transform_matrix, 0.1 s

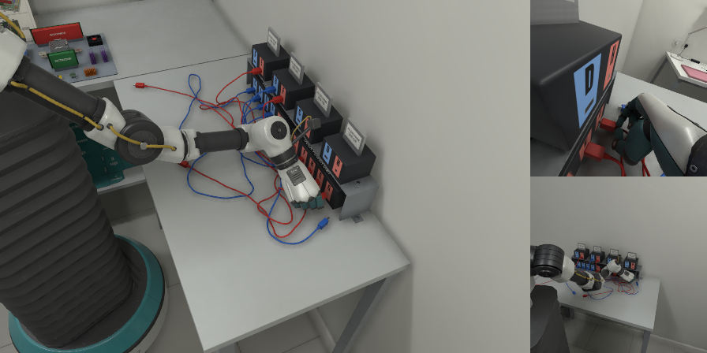R 495 -589 15, 33 -20 -92, -41 -91 6, 0, tips 15 36 107, 19 51 108, 6 45 63, -10 43 56, -22 42 51. Base. Camera -85 -905 825, 51 43 -75, 69 -72 6
matrix: 0.852 -0.409 0.326 0.495 -0.359 -0.911 -0.204 -0.589 0.380 0.057 -0.923 0.015; gripper: 0.000; thumb: 0.015 0.036 0.107; index: 0.019 0.051 0.108; middle: 0.006 0.045 0.063; ring: -0.010 0.043 0.056; little: -0.022 0.042 0.051
base: 0.000 0.000 0.000

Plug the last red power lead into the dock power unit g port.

matrix: 0.850 -0.406 0.335 0.507 -0.355 -0.912 -0.205 -0.590 0.388 0.055 -0.920 0.020; thumb: 0.019 0.046 0.101; index: 0.022 0.040 0.101; middle: 0.006 0.045 0.064; ring: -0.011 0.044 0.055; little: -0.021 0.042 0.051
